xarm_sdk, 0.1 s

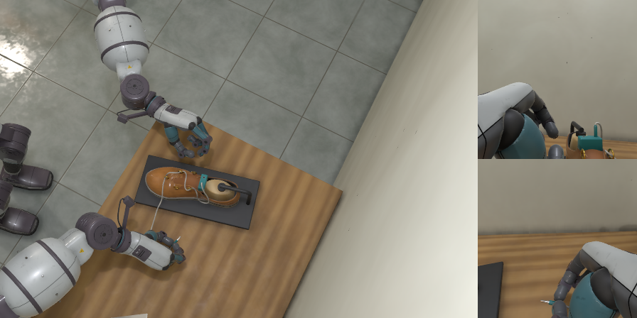R 777 -221 48, 32 40 -86, 81 -58 3, 0, tips 24 46 133, 28 66 135, 9 55 79. L 792 23 113, 55 -61 -57, -79 -16 -59, 3, tips 24 -41 133, 27 -75 135, 8 -55 93. Base. Camera 935 -516 1613, -2 35 -94, 98 19 5
right.set_servo_cartesian([777.1, -221.5, 48.2, 178.2, -30.7, 55.1])
right.set_gripper_position(0)
right.move_thumb(24.4, 46.0, 133.0)
right.move_index(27.9, 66.3, 135.5)
right.move_middle(8.8, 55.3, 78.8)
left.set_servo_cartesian([791.9, 23.4, 112.8, -133.8, -34.8, -109.2])
left.set_gripper_position(24)
left.move_thumb(24.2, -41.4, 132.8)
left.move_index(26.7, -75.2, 135.2)
left.move_middle(8.5, -54.9, 93.0)
base.move(0.0, 0.0, 0.0)

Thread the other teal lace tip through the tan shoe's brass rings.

right.set_servo_cartesian([775.7, -219.0, 49.8, 177.9, -31.2, 55.8])
right.move_thumb(24.4, 49.8, 131.2)
right.move_index(28.5, 61.9, 133.0)
right.move_middle(8.8, 55.3, 78.6)
left.set_servo_cartesian([790.4, 22.0, 112.8, -133.8, -34.8, -109.2])
left.move_thumb(24.2, -41.5, 132.7)
left.move_index(26.7, -74.8, 134.9)
base.move(-0.1, -0.1, 0.0)
